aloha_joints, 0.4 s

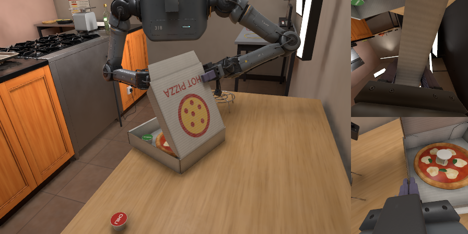R joints -4 22 -45 119 -13 -42 18, 368 64 50, 52 65 -56, 78 -63 0, 6. L joints 20 61 -73 133 42 -13 8, 452 118 237, 85 -52 6, 45 78 43, 56. Torso joints 469. Base. Camera 1333 128 563, -87 -10 -48, -9 100 -5
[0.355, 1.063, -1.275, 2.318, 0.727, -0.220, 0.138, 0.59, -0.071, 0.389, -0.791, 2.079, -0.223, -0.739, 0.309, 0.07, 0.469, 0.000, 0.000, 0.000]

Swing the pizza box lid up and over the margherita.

[0.284, 0.929, -1.356, 2.233, 0.798, -0.100, -0.281, 0.49, -0.070, 0.387, -0.792, 2.079, -0.218, -0.739, 0.305, 0.00, 0.470, 0.000, 0.000, 0.000]
